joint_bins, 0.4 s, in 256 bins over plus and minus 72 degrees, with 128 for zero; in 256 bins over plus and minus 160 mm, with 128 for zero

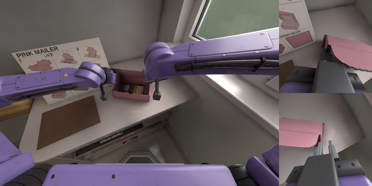R joints 155 24 57 119 -50 -78 94, 457 -72 181, 53 -9 -84, 10 -98 17, 23. L joints 123 57 72 130 -89 -79 94, 515 146 135, 69 -12 -72, -14 -99 2, 2. Torso joints 590. Base. Head 0 52. Camera 125 -1 499, 62 0 -78, 0 -100 0

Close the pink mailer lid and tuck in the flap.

121 129 141 108 150 103 82 103 128 128 128 128 128 128 128 0 128 128 128 128 128 128
